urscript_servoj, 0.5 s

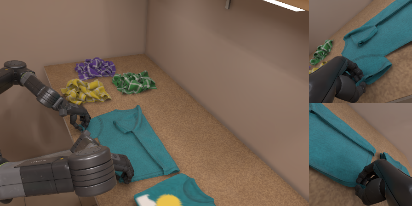R joints -52 140 50 130 49 -68 110, 476 -167 13, 8 -1 -100, 99 -14 8, 4, tips 16 41 120, 21 59 123, 4 62 124, -12 62 122, -28 64 109. L joints 86 57 -84 136 40 -87 83, 448 188 13, 9 0 -100, -99 -7 -9, 5, tips 17 -41 120, 21 -59 123, 4 -64 124, -12 -62 121, -28 -64 110. Torso joints 182. Base. Camera 134 -919 844, 45 72 -52, 87 -50 6
servoj([-0.9046, 2.4443, 0.8661, 2.2668, 0.8465, -1.1877, 1.9189]) # right
rq_move(243) # right
set_thumb([0.016, 0.041, 0.120]) # right
set_index([0.021, 0.059, 0.123]) # right
set_middle([0.004, 0.062, 0.124]) # right
set_ring([-0.012, 0.062, 0.122]) # right
set_little([-0.028, 0.064, 0.109]) # right
servoj([1.5089, 0.9958, -1.4574, 2.3801, 0.7034, -1.5130, 1.4570]) # left
rq_move(242) # left
set_thumb([0.017, -0.041, 0.120]) # left
set_index([0.021, -0.059, 0.123]) # left
set_middle([0.004, -0.064, 0.124]) # left
set_ring([-0.012, -0.062, 0.121]) # left
set_little([-0.028, -0.064, 0.110]) # left
set_torso([0.182])
set_base([0.000, 0.000, 0.0000])

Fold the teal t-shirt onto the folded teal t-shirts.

servoj([-0.9070, 2.4460, 0.8645, 2.2548, 0.8506, -1.1801, 1.9111]) # right
rq_move(255) # right
set_thumb([0.016, 0.048, 0.119]) # right
set_index([0.021, 0.053, 0.123]) # right
set_middle([0.004, 0.058, 0.124]) # right
set_ring([-0.012, 0.057, 0.122]) # right
set_little([-0.028, 0.059, 0.109]) # right
servoj([1.5079, 0.9947, -1.4565, 2.3668, 0.7070, -1.5046, 1.4471]) # left
rq_move(255) # left
set_thumb([0.017, -0.046, 0.119]) # left
set_index([0.020, -0.054, 0.123]) # left
set_middle([0.004, -0.059, 0.124]) # left
set_ring([-0.012, -0.057, 0.121]) # left
set_little([-0.028, -0.060, 0.110]) # left
